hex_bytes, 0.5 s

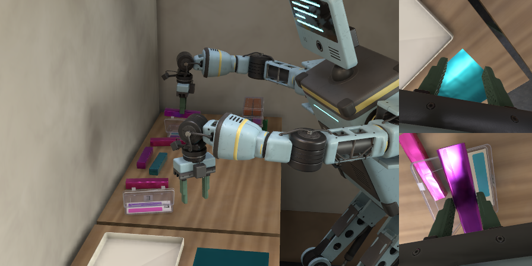R -72 820 2350, -6 100 1, 11 0 99, 35. L -15 791 1510, 1 100 -1, 90 -1 44, 55. Base. Camera 950, 0 37 93, 100 0 0

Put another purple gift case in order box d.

78B82DA707FB824800B4680080080080080080080C800800800
